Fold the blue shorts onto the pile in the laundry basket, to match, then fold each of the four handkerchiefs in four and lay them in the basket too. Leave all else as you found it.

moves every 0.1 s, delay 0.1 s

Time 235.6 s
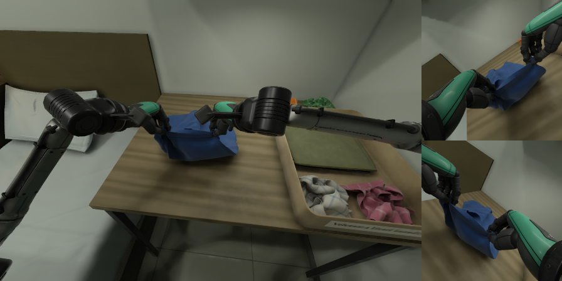C544 R507577336477596517477478595000t515549621i522557626m504558626r488550621l472553609e607541281 L472577336522596517476522406000t513446619i523444626m502445625r487451622l472449609e405584254 E500535

R500528478494499498500t502513494i498485494 L499527478494500502500
R500527477494500498500 L500527477494500501500
R499527476495500499500t502512495i497486495m500493497 L500527476495500501500
R499527476495500499500t502514493i497485494m500492496e502509497 L499526476495500501500
R500527476495500499500t502509496i498487495m501493497e500508498 L499526476495500502500
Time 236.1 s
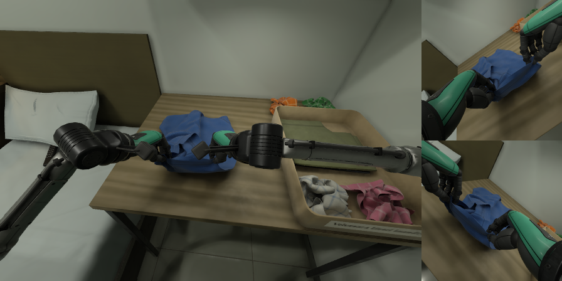C544 R507592324480598507477489597000t515549622i523558626m504558626r488550621l472552609e608548280 L472592324520598507475512404000t513446619i523444626m502445625r487451622l472449609e402586243 E500535

R500527477495500498500t502510496r500499500e500509498 L500527477495500502500t506480488i497521491
R500526478495500498500t503514494i498485494m501492497 L500526478495500501500t506478486i496522490
R500523482496500499500t503517491i497483493m501491496 L499523482496500501500
R500521486t503521489i497481492m501490495 L499521486
R500521488498500500500t505524486i498478490m501488494 L500520488498500501500
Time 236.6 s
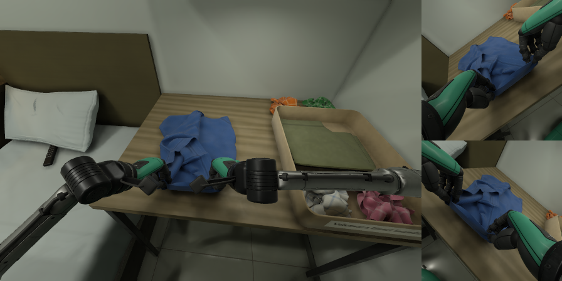C544 R507606312482598499477497597000t515549622i522558626m503558626r488549621l472552609e607553279 L471606312518598499475503403000t513447620i524444626m502444625r487451622l472449609e399586232 E500535

R500518489498500499500t505527484i498476489 L500518490m502511495
R500510494 L500510494498500500500
hold
Lt505478487
Rt504519489i498481492m502490495 Lt504485492i495517493m502508496
